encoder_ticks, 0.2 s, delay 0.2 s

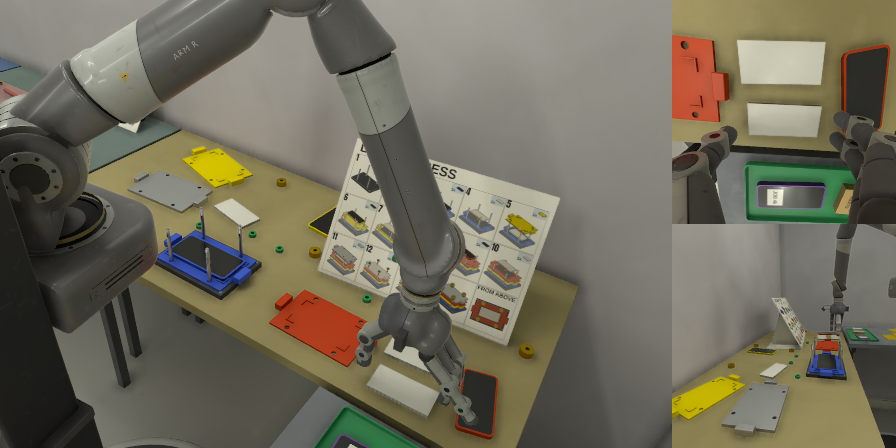R joints 48 50 -20 107 25 32 -5, 282 -468 54, 0 -2 -100, -8 -100 2, 126, tips 0 -76 176, 30 74 178, 0 74 178, -30 125 157. Torso joints 856. Base. Camera -333 -577 794, 75 31 -58, 43 -90 7
2589,2620,1818,3269,2336,2409,1995,126,0,-76,176,30,74,178,0,74,178,-30,125,157,856,0,0,2048

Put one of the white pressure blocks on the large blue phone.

2604,2651,1834,3254,2352,2387,1992,127,0,-76,175,30,74,178,0,74,178,-30,124,157,856,0,0,2048
